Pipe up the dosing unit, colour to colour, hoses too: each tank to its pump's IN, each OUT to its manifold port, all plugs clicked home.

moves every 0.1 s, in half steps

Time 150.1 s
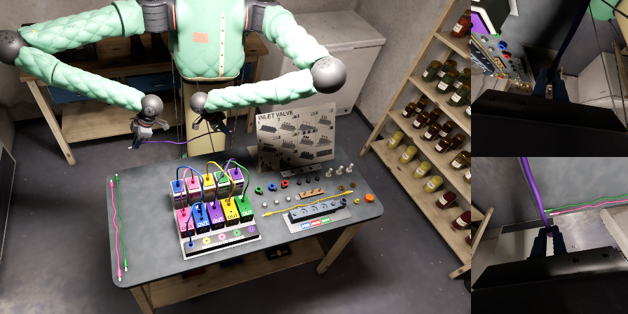C550 R413751469463592485538500407013e318657496 L510751498551585514474500597013e591645471

R538436434511486476500 L527436408493514524500
R542442432511484476500 L525442404493514524500
R547448433511484476500 L523448403495516526500
R548450431511484476500e517480482 L524452398495518526500e579484547
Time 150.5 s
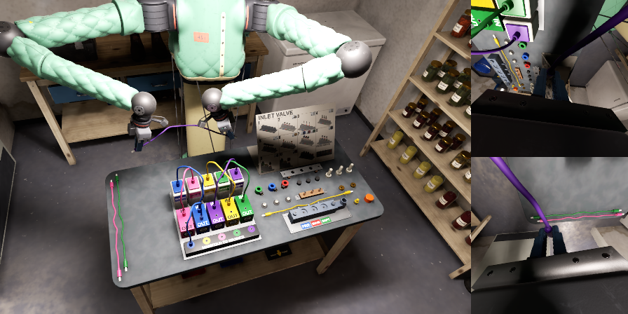C550 R422740454480597490548500412013e317652497 L515739478536593506484500599013e610636481

R548456431512484479500e523482472 L524458401495516526500e567492544
R550460432512482479500e529486467 L524460401497516527500e557500540
R545466439513484480500 L523466410499516523500
R543470445512486482500 L521472421498516521500
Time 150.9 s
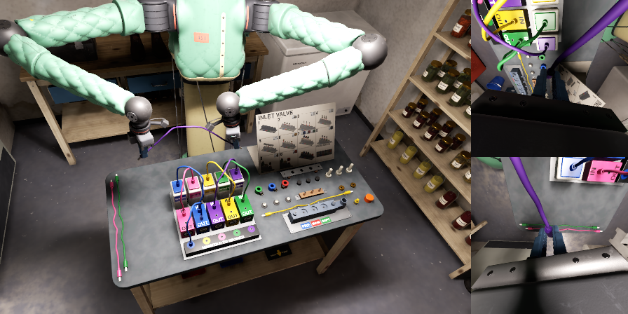C550 R431732440496600497558500418013e321648493 L519732458519598501496499600013e623634490

R539476452510488485500 L517476430498514518500
R538476453509486487500 L516478432500512519500
R536478457510486488500 L516478436500512519500
R537480458512488486500 L516480436500512519500e516520508
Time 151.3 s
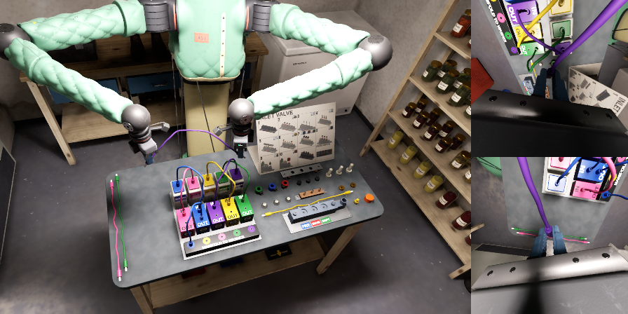C550 R439727430506600505565500424013e326648487 L523727443506600500506499600013e630637495

R539482459512488486500 L517482437501514517500e509518504
R542482458512486486500 L517484437502514518500
R541482460513486487500e550506454 L516484439502514518500
R544482459513484487500 L517482437501514520500
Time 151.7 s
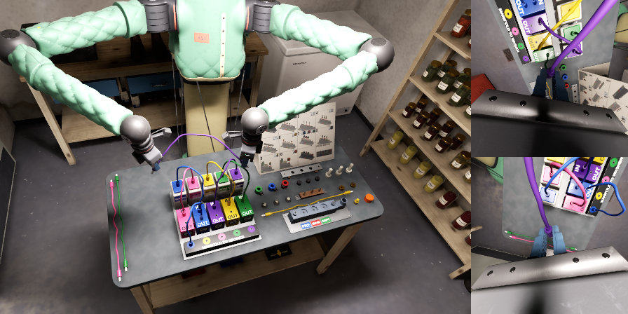C550 R446725422514598514572500430013e333649480 L525725431495600501514499599013e633641497

R547482457514482485500 L520482434503518521500
R552486458517482485500 L521486432503520524500
R559486457520480484500 L521486428507522526500
R565488459523476484500 L521488428508524527500
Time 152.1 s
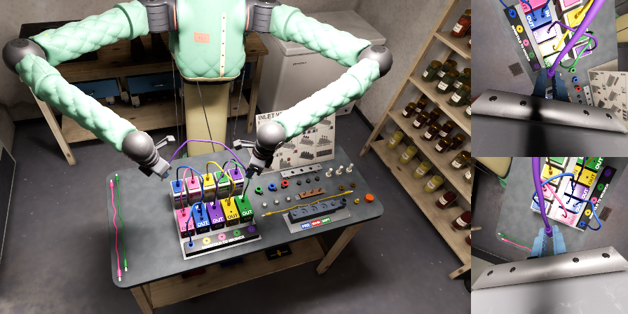C550 R457722411521593530581500441013e344652471 L530722415478597507529500596013e634648497

R570490462525474483500e603532431 L521492432510526528500e474550474
R567496470526474486500e608532434 L519496443510526528500
R568498480526472486500e609536440 L519500453511526527500
R567504489525472488500e611542444 L517506463512528525500
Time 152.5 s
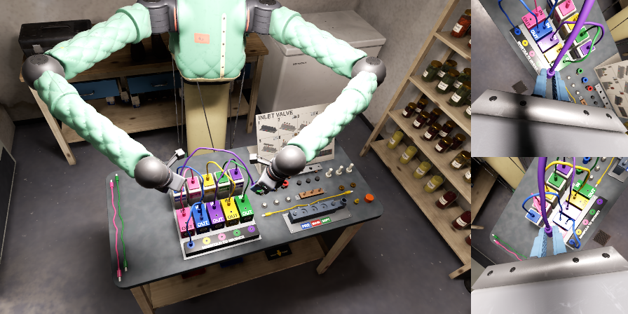C550 R470721404523583551590500457013e362657460 L534721402462590520546500589013e631657493

R568508499524472489500 L515508474514528526500
R568516506524472492500 L514516485515528524500
R567520515526470493500 L512524496516530520500
R568526521525470495500 L512530503517532518500
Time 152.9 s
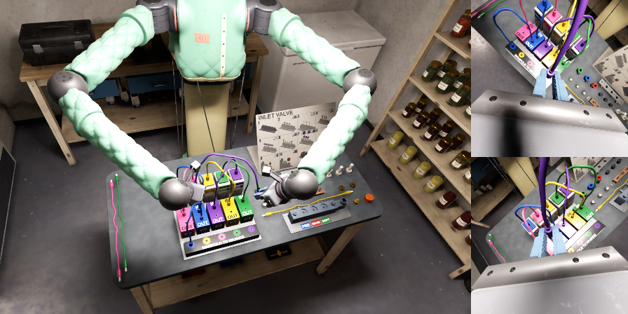C550 R484724404516571569597500477013e381665452 L537725397453580538563500577013e625666488

R570538529522468495500e628552469 L511546512516532515500
R569552533518468498500e633552473 L511560519513532513500
R563570535512470500500e625554481 L508578524507530507500
R552584530504476501500 L508596524503526502500
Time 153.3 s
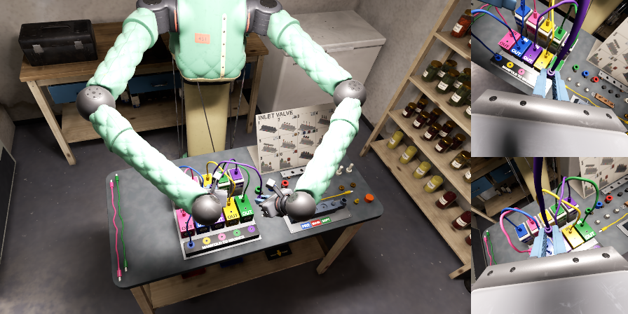C550 R498735410501561580600500498013e402673447 L539737400456571555579501561013e618676484

R532594521500484500500 L502606518501516498500
R509596511 L498606511501508498500e446560481
R498588503498498499500 L498598503e446552481
R496574502 L497584501
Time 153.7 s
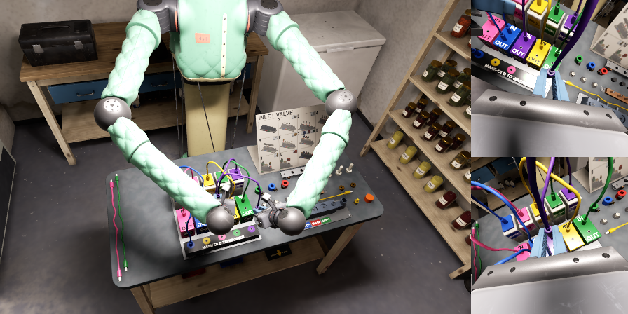C550 R503754412495560580600500506013e411684447 L540759402461570559584500555013e612686483

R498572503 L498582503
R499568502 L499576502
R501566503 L498574503
R499556502e553540506 L499564502
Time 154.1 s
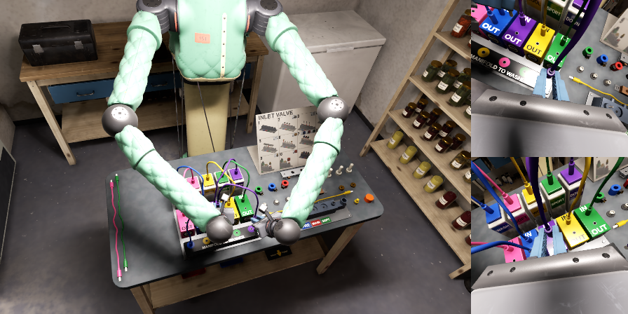C550 R503769412495560580600500506013e415692449 L540775402461570559584500555013e608694482

R496544502e550532504 L499550502
R496530502500500500500 L498534503
R498518503 L497522505
R498510503 L498510503
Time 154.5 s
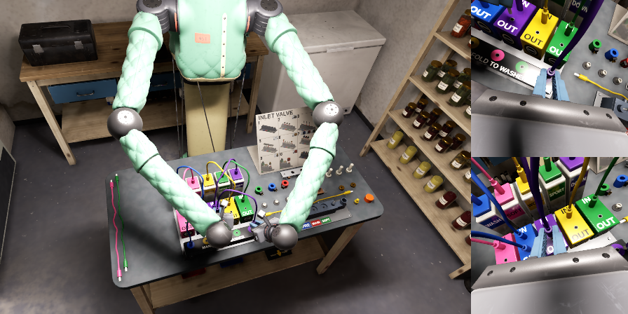C550 R503777412495560580600500506013e418695449 L540784402461571559584500555013e605699482

R498504503 L499504502
L499500502
hold
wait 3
R496498502
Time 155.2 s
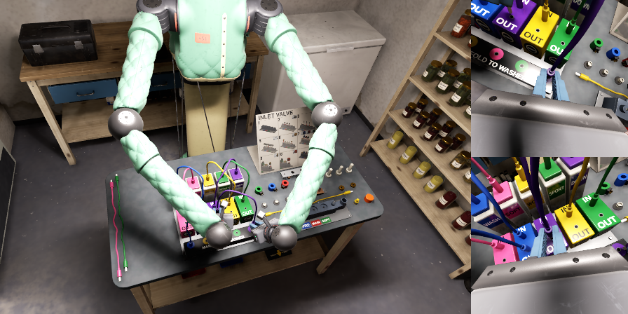C550 R503778412495560580600500506013e418696449 L540785402461571559584500555013e604699482

R493498503
hold
hold
hold
R498500503 L496506502
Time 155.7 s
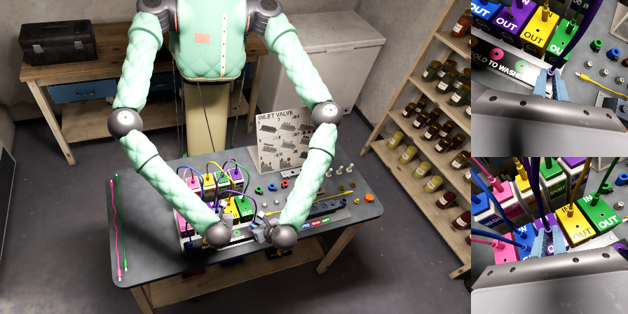C550 R502778412495560580600500506013e418696449 L540785402461571559583500555013e604699482

R498506503501500503500 L496512502501500498500
R498508503 L496514502
R498508503 L496510502
R496508502 L498510503
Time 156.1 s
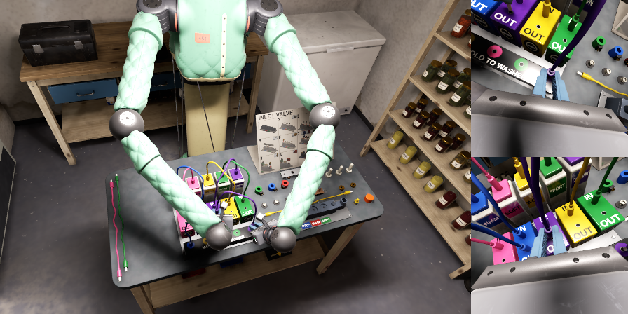C550 R502780412494560580600501506013e419697450 L540788402462570560583499555013e602701481

R498508503 L498508503
R498508503 L498508503
R498510503 L498510503
hold
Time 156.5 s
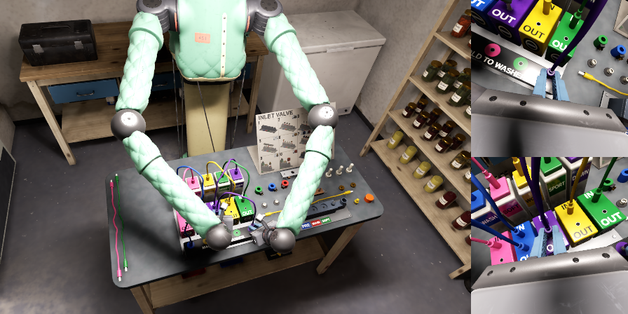C550 R503781412495560580600501506013e420698450 L540790402461570560583499555013e601702481

R497508505
hold
hold
hold
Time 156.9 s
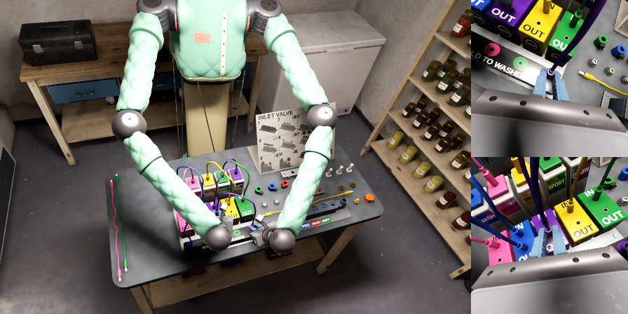C550 R503782412495560580600501506013e420699450 L540790402461570560584499555013e600703481

R498508503 L499510502
R498516503 L501518503
R498520503 L501522503
R498522503 L499524504
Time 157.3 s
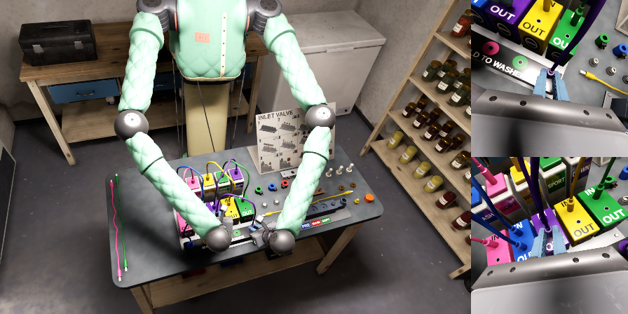C550 R503783412495559581600501506013e422700450 L540792402461570560584499555013e599704481

R498526503 L499528504
R497528505 L499532504
R497528505 L499532504
R497532505 L499534504
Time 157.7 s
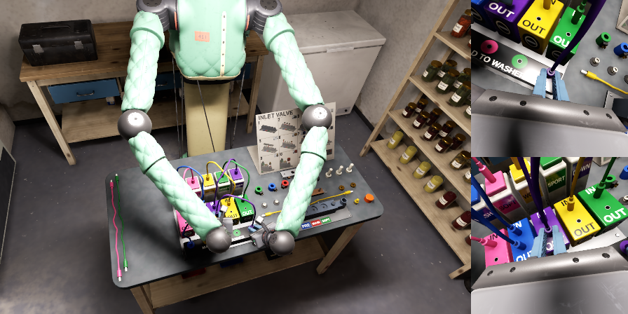C550 R503784412494558581600501506013e425701451 L540793402461569561584499555013e596705480

R497536505 L499536504
R497538505 L499540504
R497540505
R497538505
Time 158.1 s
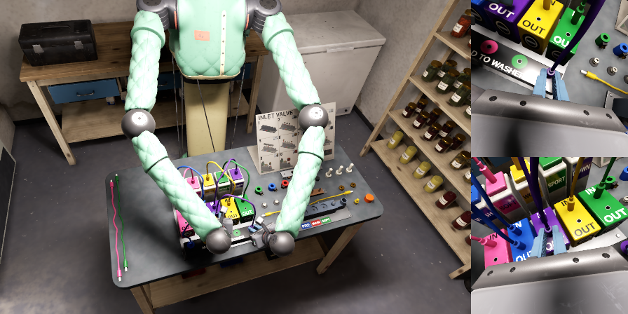C550 R503785412494557582600501507013e428703452 L540793402461568562584499555013e593706479

R498522503 L499524504
R498506503 L499506504
R498498503 L501498503
R498492503 L501494503
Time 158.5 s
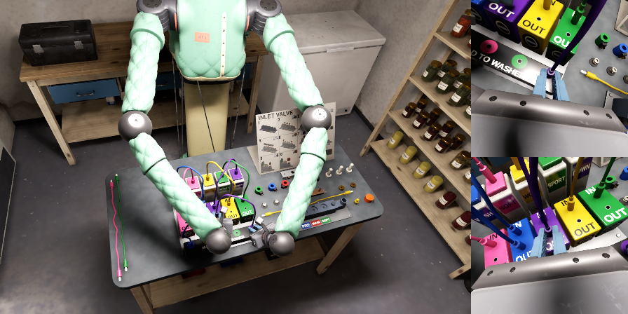C550 R503785412494557582600501506013e425702451 L540793402461568562584498555013e596706480

L501492503
hold
hold
hold
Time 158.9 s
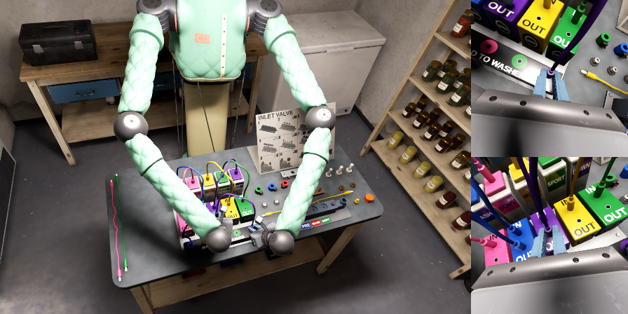C550 R503785412494559581600501506013e422701451 L540793402462570560584499555013e599705481

hold
R497494505500500500500 L498494506500500500500
hold
hold
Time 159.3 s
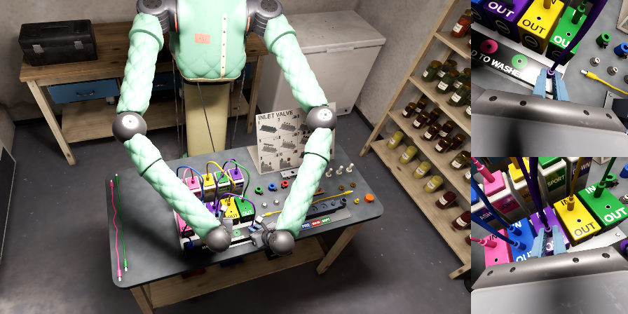C550 R503785412495559580600501506013e420700451 L540793402461570560584499555013e600704481

hold
hold
R498494506500500500510 L498494506500500500510
hold
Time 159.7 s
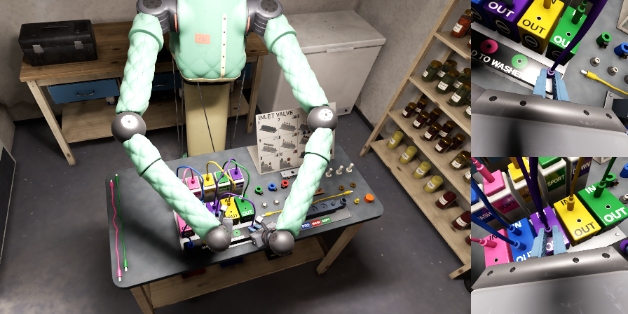C550 R503785412495560580600501506013e420700450 L540793402461570560583499555013e601704482

hold
hold
hold
hold
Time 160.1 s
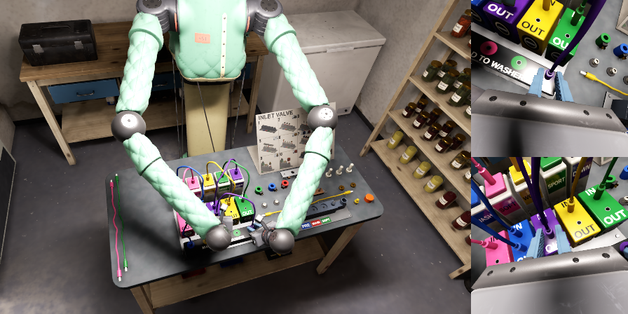C550 R503784413495560580600501506023e420700450 L539792403461570560583499555023e601704482

R499490494 L502486497
R499470483 L507464486498500499500
R501442469 L514432476
R501420465 L518406473
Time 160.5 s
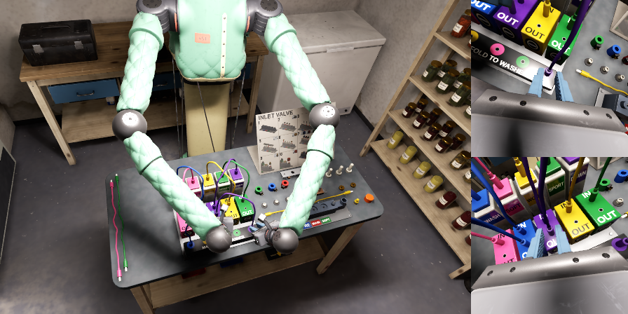C550 R503777408495559580600501506023e421698450 L542784399462571559583499555023e602701481

R500404467 L516388479
R498400477 L514382490500498500500
R495402489497506501503 L513386509498492499503
R493410503496514499500e483462493 L517396533498486496500e556454520
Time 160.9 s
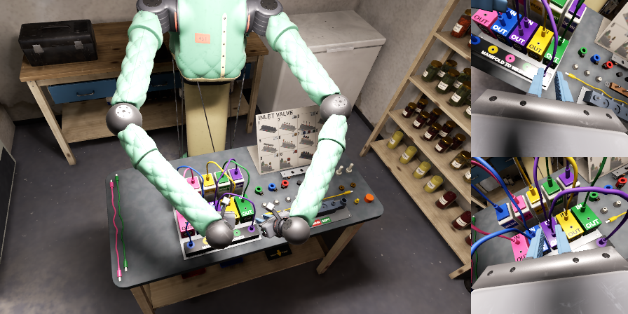C550 R503757404497560580600501503025e419688448 L545761398460572557581499558023e610690482

R492420509491520499500 L522406558494480494500e583450541
R493434510488524500500 L524420576491474492500
R497444508484528502500 L524432588488470490500
R501452506484530502500 L521444593486470488500
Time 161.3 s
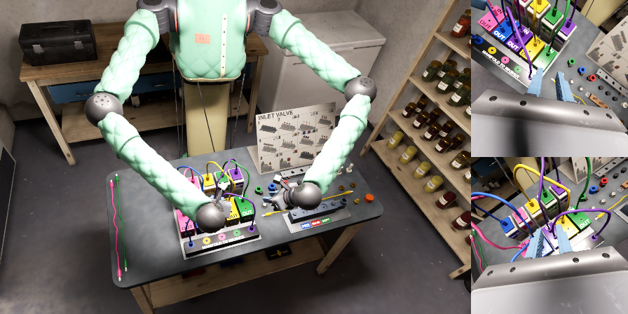C550 R503744405510568573599502486026e404679447 L550746413456578544570499572026e633678496

R506458502483530503500 L516454599487470487500
R510468499483530503500 L511462603488468485500
R518474498481530504500 L502468606489468483500e568468578
R523478498480532506500 L497474610489466481500e556466571
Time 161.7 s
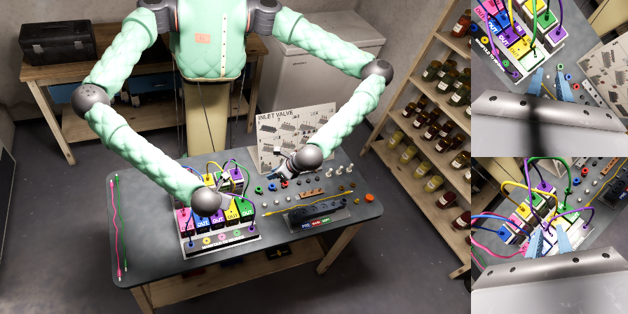C550 R506738405522577560594501465026e394673448 L552739434457586527552499586026e652671516

R530480498480532508500 L490478610489468481500e546470564
R537484498480532508500 L483484609492468480500e538480556
R548490500482532510500 L476488606492468480500e526478541
R555494503481532511500e534474491 L468494603493468478500
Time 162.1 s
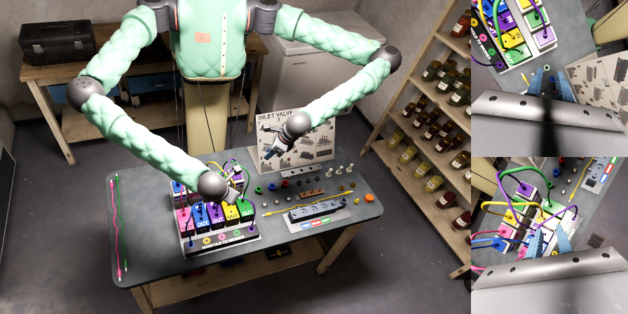C550 R515736404528586543583501444026e392666448 L549736456466593511530500595026e662664530

R562500507482530512500e551472488 L460496601494468477500
R567500511481530514500 L456498593497468476500
R572510518483532515500 L448502590497468476500
R577514524483530515500 L443506582498468477500
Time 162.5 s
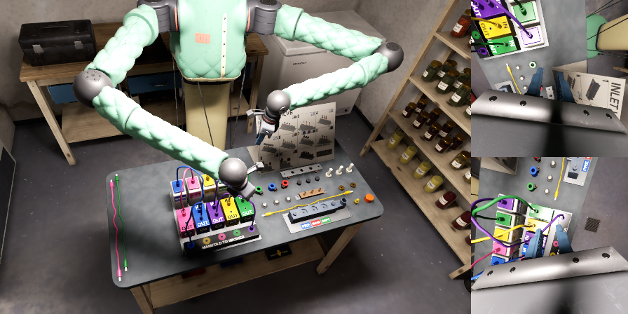C550 R529738407526593526569501427026e401658447 L540736475480598501508500600026e662660530

R580520531485530516500 L439508575499468476500
R586524537483530518500 L434510567500468474500
R586534544484530521500e617478493 L433514559503468473500e422494396
R581540551485528519500e621480498 L438516548503470473500
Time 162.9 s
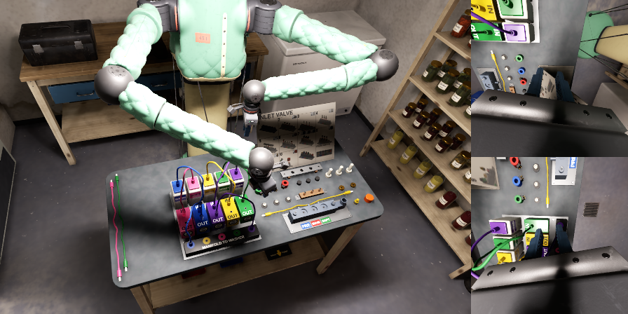C550 R545743413519597513554501416026e419651445 L529739486496600500488500599026e651659513

R578550556487526520500 L439520539505472474500
R569562555490524519500 L444526530505476477500
R557572547491520518500 L454532522505480477500
R536590536492514516500 L470540513506486480500
